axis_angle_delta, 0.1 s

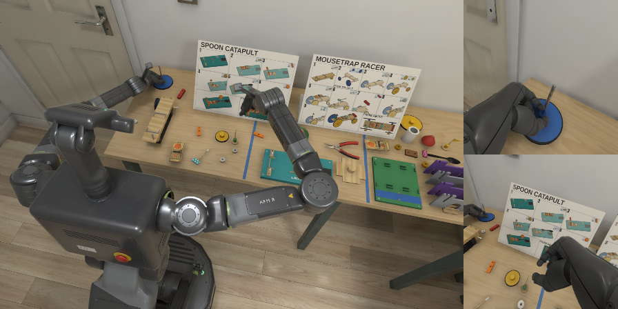R 516 -277 208, 0 41 -91, 100 0 0, 6, tips 14 32 125, 15 61 126, 7 43 75, -10 40 66, -22 39 59. L 795 163 20, 53 -52 -67, -70 -71 0, 2, tips 15 -35 124, 16 -61 125, 6 -44 71, -10 -40 63, -21 -40 57. Base. Camera -227 -367 1023, 55 9 -83, 20 -98 2

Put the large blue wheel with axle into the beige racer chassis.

right position: 0.0 0.0 0.0; gripper: 0.5; thumb: 0.0 0.0 0.0; index: 0.0 0.0 0.0; middle: 0.0 0.0 0.0; ring: 0.0 0.0 0.0; little: 0.0 0.0 0.0
left position: 0.0 0.0 2.0; gripper: 0.0; thumb: 0.1 -1.0 -0.3; index: 0.1 0.9 -0.3; middle: 0.0 0.0 -0.2; ring: 0.0 0.0 -0.2; little: 0.0 0.0 -0.2
base: 0.0 0.0 0.0
